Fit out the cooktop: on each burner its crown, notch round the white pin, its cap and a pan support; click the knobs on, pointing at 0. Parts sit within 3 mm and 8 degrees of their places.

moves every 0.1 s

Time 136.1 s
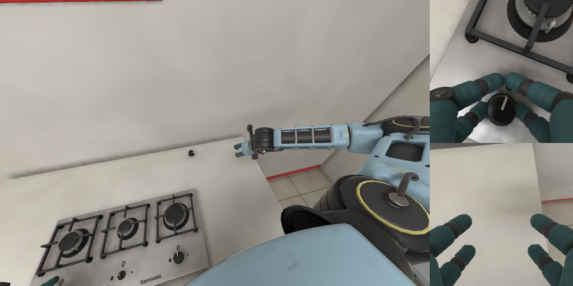C547 R536631360492587549599500516058t519463631i519537631m481537631r481463631e604554304 L372654242471588539581501559000t519510627i519495626m481480631r481520631e388550168

Lt500523504i500472505m500487500r500513500
L500498500t500523503i500471504m500483500r500516500
L501493500t500515501m500483500r500517500
L500486499m500491500r500509500
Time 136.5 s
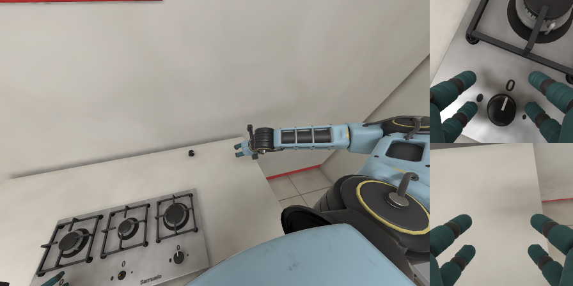C547 R536631360492587549599500516058t519463631i519537631m481537631r481463631e604554304 L372654242471588539581501559052t519535632i519467631m481466631r481534631e388549168

L498481496m500497500r500503500
L494481493
L487487488
L482494484
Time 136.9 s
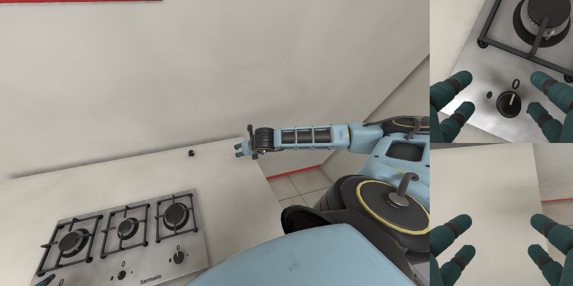C547 R536631360492587549599500516058t519463631i519537631m481537631r481463631e604554304 L369647239471588539581501559058t519537631i519463631m481463631r481537631e391546165

L482502485
L488508489
L493511494
L498511497
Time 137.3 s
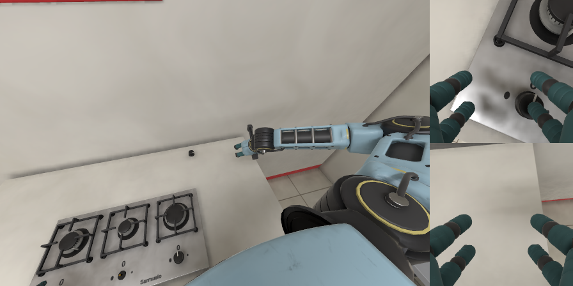C547 R536631360492587549599500516058t519463631i519537631m481537631r481463631e604554304 L365650236471587539581500559058t519537631i519463631m481463631r481537631e391545164

L500508499
hold
hold
hold
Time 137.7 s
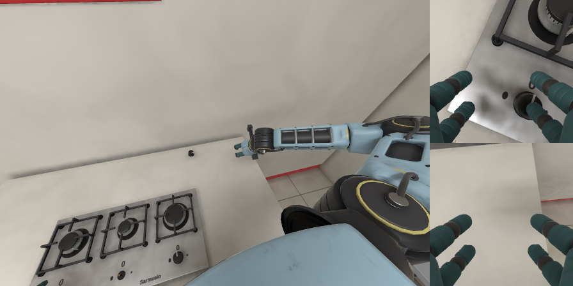C547 R535632360492587549599500516058t519463631i519537631m481537631r481463631e603554304 L365650236472587540581499559058t519537631i519463631m481463631r481536630e390545165

Lr500502502
R497499500t500505500i500495500m500495500r500505500 L499504498
R488499503501501500500 L499496498
R476500507501503500500t500505500i500495500m500495500r500505500 L498487498499499502500r500502502
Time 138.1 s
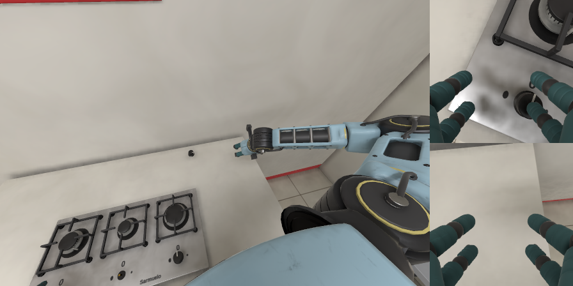C547 R534631361492587549599500515051t519467631i519533631m481534631r481467631e603554305 L365650236472588539581499559058t519537631i519463631m481463631r481537631e391545164

R459501513501504500500t500505500i500495500m500495500r500505500e466501538 L495474500499494502500r500502502
R446502517501506500500t500503499m500495499r500504499 L492465503500487501500r500500501e511490488
R435503522502507501500t500507499i500489498m500489498r500511498 L487465505500477501500r500499499
R428505523502508501500t500503499i500496499m500496499r500504499 L483469507501470501500
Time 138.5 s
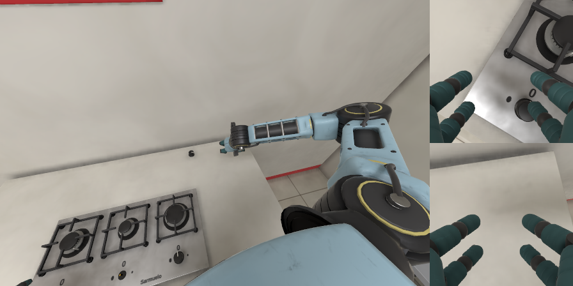C547 R516633368496586551600500508037t519473630i519526630m481526630r481474630e589556319 L362640237464587533569501572058t519537631i519463631m481463631r481537632e394542161

R423508524502508501500t500499500i500501500m500501500r500499500 L481474507501467501500
R422510524502508500500t500497501i500504501m500504501r500496501 L482479507501469501500
R422512524502508500500t500498501 L485484506501476501500
R424514523503507501500e415516510 L490488504500484501500
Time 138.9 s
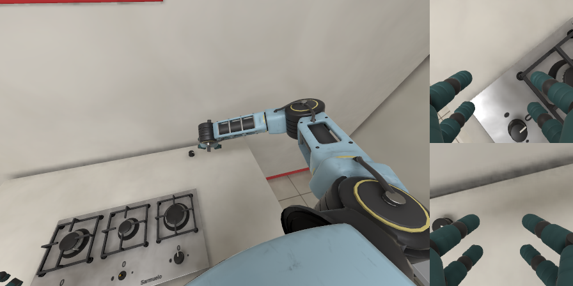C548 R490637376502585552600499498042t519471631i519529631m481529631r481472631e562560330 L356633239455587520541500591058t519537631i519463631m481463631r481537631e393545162

R429516521502507501500e417517500 L495493502500491501500
R437515519503506501500e422517492
R450512515502505501500
R465509510502503501500
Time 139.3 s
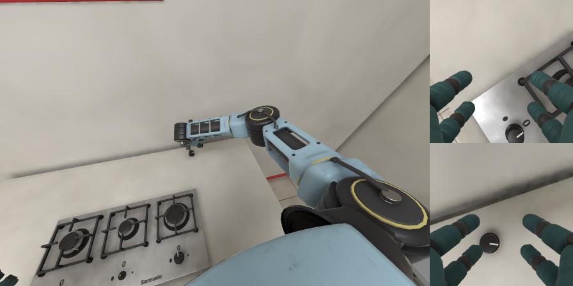C548 R469642383506584553600499491042t519471631i519529631m481529631r481471631e535566329 L355631239453587518536500593058t519537631i519463631m481463631r481537631e392546163

R481505506
R493502502
hold
hold
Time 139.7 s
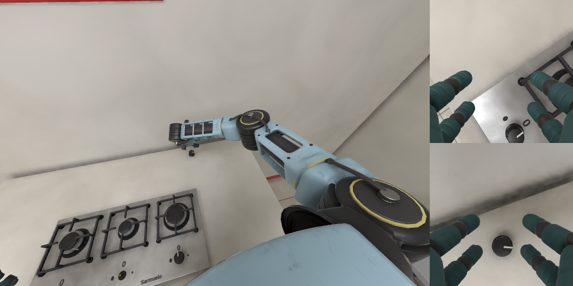C547 R465642384506584554599500490042t519471631i519529631m481529631r481471631e528568327 L355631239453586518536500593058t519537631i519463631m481463631r481537631e392546163

hold
hold
hold
R502500500 L502499500
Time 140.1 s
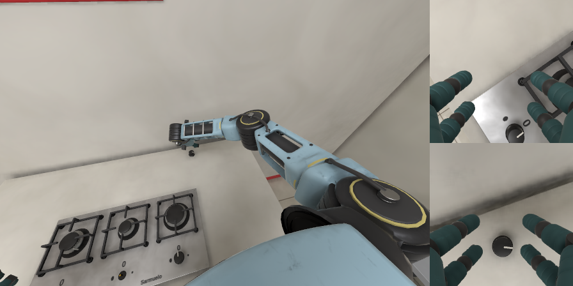C547 R465642384506584554599500490042t519471631i519529631m481529631r481471631e528568327 L355631239453587518536500593058t519537631i519463631m481463631r481537631e392546163

R503500501
hold
L502500500
R502500500
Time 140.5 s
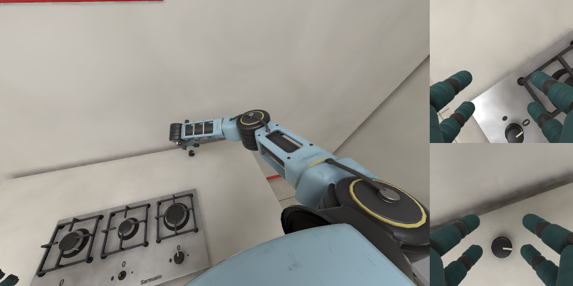C547 R466643385505584554600500490042t519471631i519529631m481529631r481471631e528568327 L355631239453586518536500593058t519537631i519463631m481463631r481537631e392546164

hold
hold
R502510499
R502522499500501500500
R501531499
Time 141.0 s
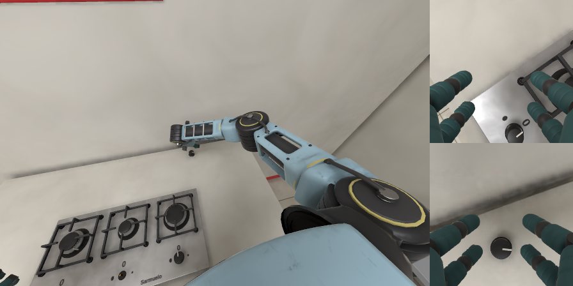C547 R466646385506584554599500490042t519471631i519529631m481529631r481471631e527569326 L355631239453586518536500593058t519537631i519463631m481463631r481537631e392546164

R501533499
R501528499
R501522499
R502513499
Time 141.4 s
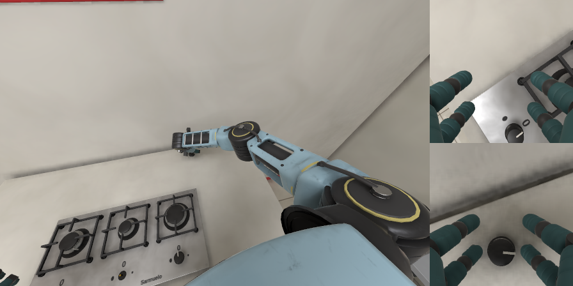C548 R466656385506584554599499489042t519471631i519529631m481529631r481471631e523575322 L355631239453587518536500593058t519537631i519463631m481463631r481537631e392546164

hold
hold
hold
R501500500t500506500i500494500m500494500r500506500
R500500500t500512500i500488500m500488500r500512500
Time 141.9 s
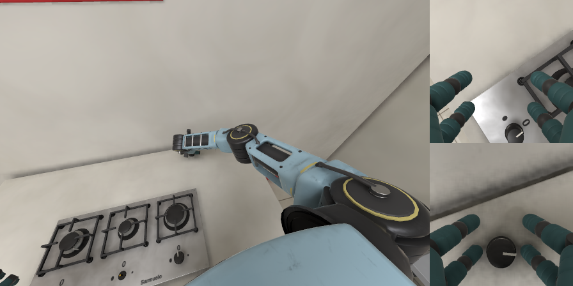C547 R466658385506584554599500489040t519472631i519528631m481528631r481472631e522576322 L355631239453586518536500593058t519537631i519463631m481463631r481537631e392546164

Rt500512500i500488500m500488500r500512500
R501499499t500502500i500498500m500498500r500502500
R502499499t500503499i500495498m500493498r500507498
Rt500506497i500489496m500486495r500513495
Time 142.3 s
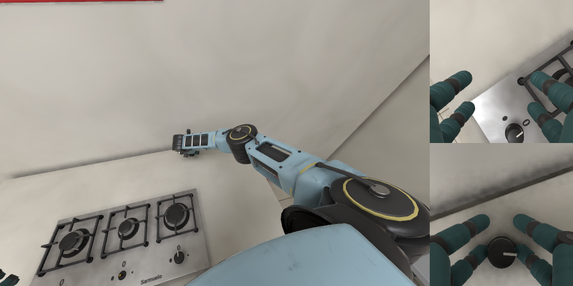C547 R465658385506584554599500489022t519481631i519519631m481522632r481479631e522576322 L355631239453586518536500593058t519537631i519463631m481463631r481537631e392546164

Rt500510496i500484494m500482493r500518493
Ri500488495m500482493
Rt500503498i500494497
R502498499
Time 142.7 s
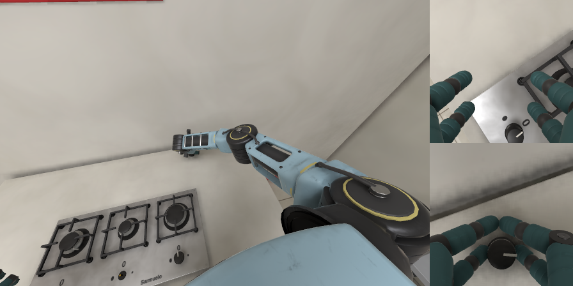C547 R466658385506584554599500489000t519490627i519505625m481520631r481480631e522576322 L355631239453587518536500593058t519537631i519463631m481463631r481537631e392546164

R502490499
R501481497500499500500
R496473484500493500500
R491470468500487500500
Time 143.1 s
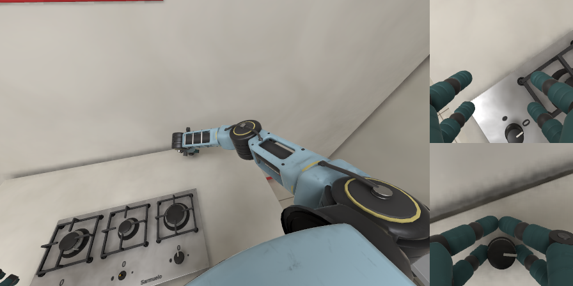C548 R465653383505584555600500491000t519490627i519505625m481520631r481480631e525573324 L355631239453587518536500593058t519537631i519463631m481463631r481537631e392546164

R486471450500479500500
R482474438500474500500t500500501
R479477429499470500500
R477479426499468500500
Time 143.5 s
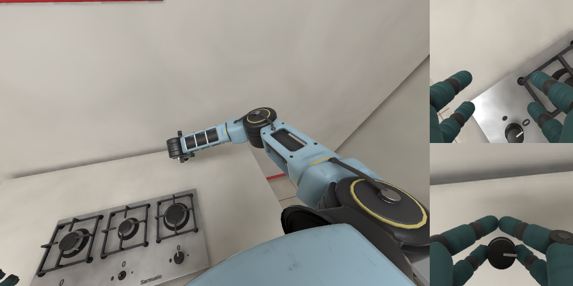C547 R458644365490583554598500519000t519490628i519505625m481520631r481480631e534566329 L355631239453586518536500593058t519537631i519463631m481463631r481537631e392546164

R476482424499467500500
R476485424499467500500
R476488424499467500500
R476490423499467500500
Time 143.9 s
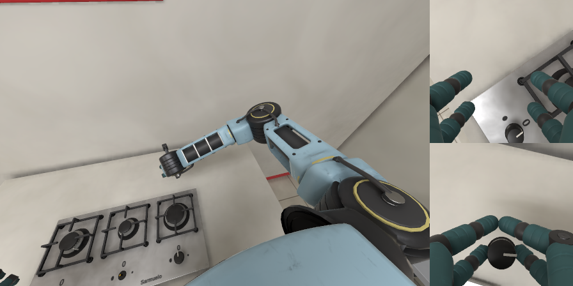C547 R450638339470583546584500554000t519490628i519505625m481520631r481480631e535563330 L355631239453587518536500593058t519537631i519463631m481463631r481537631e392546164

R476493423500467500500e481495496
R476495423500466500500
R475497423500466500500
R475499423499466500500
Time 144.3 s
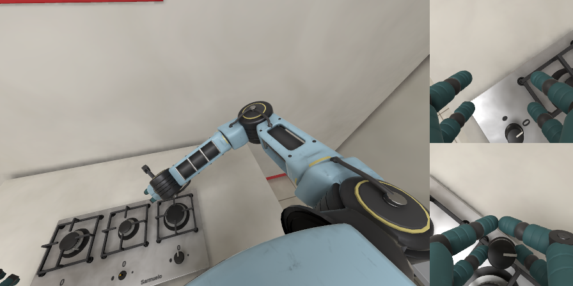C547 R442636316457583534561499579000t519490628i519505625m481520631r481480631e528562328 L355632239453586518536500593058t519537631i519463631m481463631r481537631e392546164

R475501423499466500500
R475503423499466500500
R475506423500466500500
R475509423500466500500
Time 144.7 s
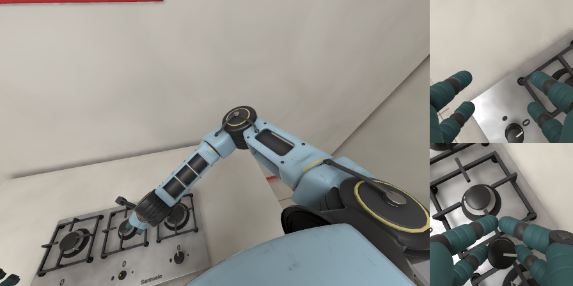C547 R431637287447584512521499598000t519490628i519505625m481520631r481480631e517563323 L355632240453586518536500593058t519537631i519463631m481463631r481537631e392546164

R475512423500466500500e459504472
R476514425499467500500e460504469
R478517431499470501500e463506467
R480519440499474501500e472516468
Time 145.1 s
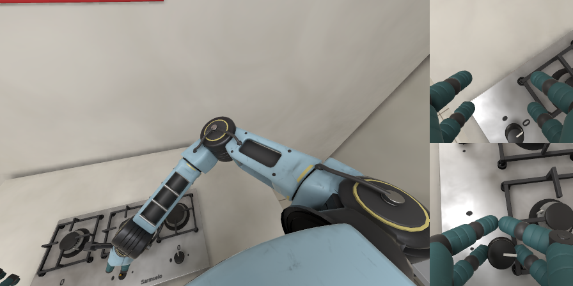C547 R422642262447584492483499599000t519490628i519505625m481520631r481480631e503565314 L355632240453587518536500593058t519537631i519463631m481463631r481537631e392546164

R486521457499481501500e484524474
R492521473499488501500e495528482
R498515487e500521490
hold
